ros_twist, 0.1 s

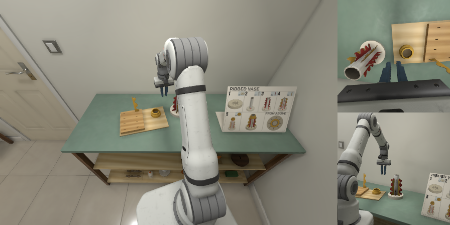R 650 -59 1004, 1 0 -100, 5 100 0, 13. Camera 0 125 1525, 66 -22 -71, -31 -95 0

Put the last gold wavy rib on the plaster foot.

twist: {linear: {x: 0.048, y: 0.226, z: -0.005}, angular: {x: -0.03, y: 0.00, z: 1.73}}
gripper: {position: 0.013}
